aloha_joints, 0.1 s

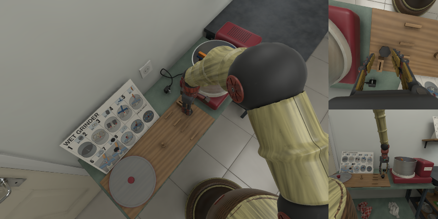R joints 19 42 17 90 1 30 -40, 613 -202 86, 0 0 -100, -35 94 0, 56. Torso joints 267. Base. Camera 345 84 951, 36 -18 -91, -63 -77 -10
[0.337, 0.739, 0.300, 1.568, 0.009, 0.527, -0.703, 0.42, 0.267, 0.000, 0.000, 0.000]

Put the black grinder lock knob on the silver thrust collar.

[0.335, 0.744, 0.304, 1.568, 0.009, 0.518, -0.700, 0.42, 0.267, 0.000, 0.000, 0.000]
